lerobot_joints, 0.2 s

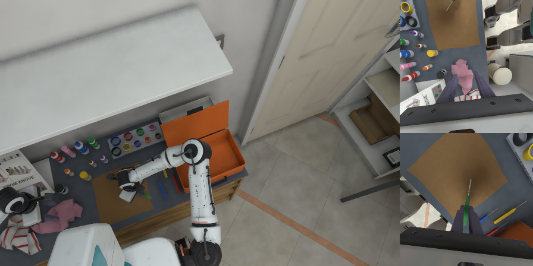R joints 104 20 -119 109 95 -63 42, 389 -65 66, 0 0 -100, 67 -74 0, 13. L joints 112 57 -101 114 104 -92 -34, 407 253 218, 0 0 -100, -100 0 0, 50. Torso joints 353. Base. Camera 63 -234 1281, 38 -15 -91, -38 -93 -1
{"right_j1.pos": 103.5, "right_j2.pos": 19.8, "right_j3.pos": -118.9, "right_j4.pos": 108.6, "right_j5.pos": 95.1, "right_j6.pos": -63.4, "right_j7.pos": 42.1, "right_grip.pos": 10, "left_j1.pos": 111.8, "left_j2.pos": 57.0, "left_j3.pos": -101.3, "left_j4.pos": 113.9, "left_j5.pos": 103.8, "left_j6.pos": -91.9, "left_j7.pos": -34.3, "left_grip.pos": 39, "t1.pos": 353.1, "forward.pos": 0.0, "left.pos": 0.0, "turn_left.pos": 0.0}

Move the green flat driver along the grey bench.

{"right_j1.pos": 102.7, "right_j2.pos": 17.2, "right_j3.pos": -117.7, "right_j4.pos": 105.6, "right_j5.pos": 96.0, "right_j6.pos": -64.2, "right_j7.pos": 33.3, "right_grip.pos": 8, "left_j1.pos": 111.8, "left_j2.pos": 57.1, "left_j3.pos": -101.3, "left_j4.pos": 113.9, "left_j5.pos": 103.8, "left_j6.pos": -91.9, "left_j7.pos": -34.3, "left_grip.pos": 39, "t1.pos": 352.9, "forward.pos": -0.1, "left.pos": 0.0, "turn_left.pos": 0.0}
